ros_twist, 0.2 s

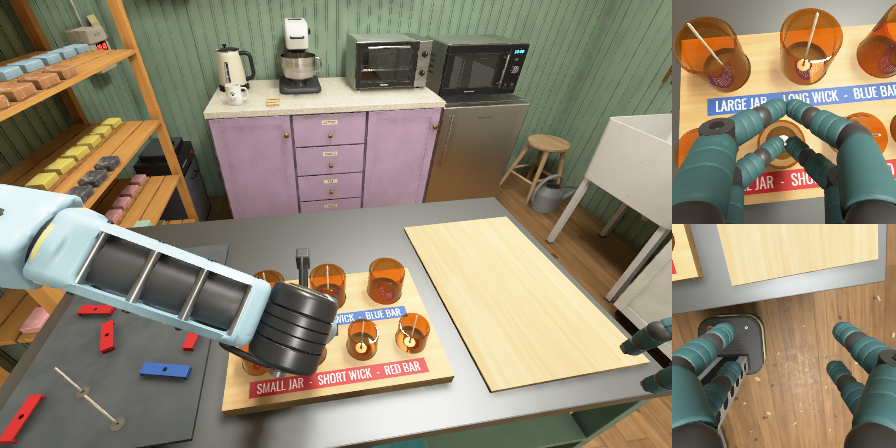R 283 -381 232, 20 -1 -98, -4 -100 0, 76, tips 19 -46 131, 19 46 131, -19 46 131, -19 -47 131. L 438 27 118, 60 0 -80, 0 -100 0, 0, tips 19 8 130, 19 -5 131, -19 -7 131, -19 8 132. Base. Camera 138 -5 547, 78 -3 -62, -4 -100 0

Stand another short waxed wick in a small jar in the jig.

right_twist: {linear: {x: 0.000, y: 0.000, z: 0.000}, angular: {x: 0.00, y: 0.00, z: 0.00}}
right_gripper: {position: 0.077}
right_thumb: {thumb_x: 0.000, thumb_y: 0.000, thumb_z: 0.000}
right_index: {index_x: 0.000, index_y: 0.000, index_z: 0.000}
right_middle: {middle_x: 0.000, middle_y: 0.000, middle_z: 0.000}
right_ring: {ring_x: 0.000, ring_y: 0.000, ring_z: 0.000}
left_twist: {linear: {x: 0.000, y: 0.006, z: -0.028}, angular: {x: 0.00, y: 0.00, z: 0.00}}
left_gripper: {position: 0.000}
left_thumb: {thumb_x: 0.000, thumb_y: 0.000, thumb_z: 0.000}
left_index: {index_x: 0.000, index_y: 0.000, index_z: 0.000}
left_middle: {middle_x: 0.000, middle_y: 0.000, middle_z: 0.000}
left_ring: {ring_x: 0.000, ring_y: 0.000, ring_z: 0.000}
cmd_vel: {linear: {x: 0.000, y: 0.000}, angular: {z: 0.00}}
